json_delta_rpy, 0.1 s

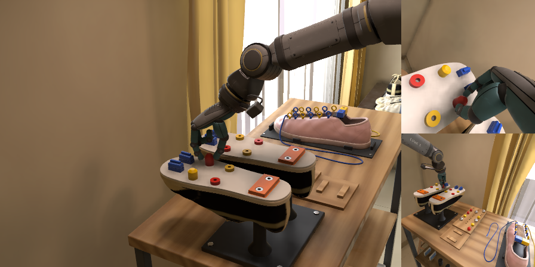R 591 151 179, 0 0 -100, 92 40 0, 10, tips 13 25 103, 13 56 106, 6 38 53. Base. Camera 142 851 612, 50 -76 -42, -85 -53 -6

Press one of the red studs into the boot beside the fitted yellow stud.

{"arm": {"position": {"x": 0.6, "y": -9.4, "z": 11.2}, "rotation": {"roll": 0.0, "pitch": 0.0, "yaw": 0.5}, "grip": 0.19, "thumb": {"thumb_x": 0.0, "thumb_y": -1.4, "thumb_z": 0.8}, "middle": {"middle_x": 0.0, "middle_y": -1.0, "middle_z": 2.0}}}
